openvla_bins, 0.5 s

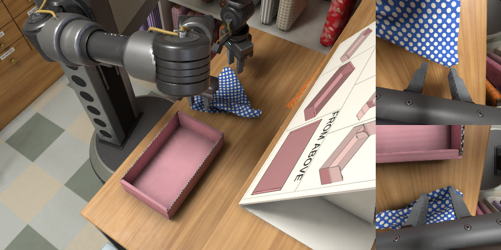R 35 -64 1067, 7 56 83, -91 -30 29, 40. L 153 -193 1125, 8 55 83, -49 -70 52, 40. Base. Camera 887, -8 -56 -83

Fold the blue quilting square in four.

134 131 133 127 124 122 93 125 140 142 129 131 132 92 128 128 128
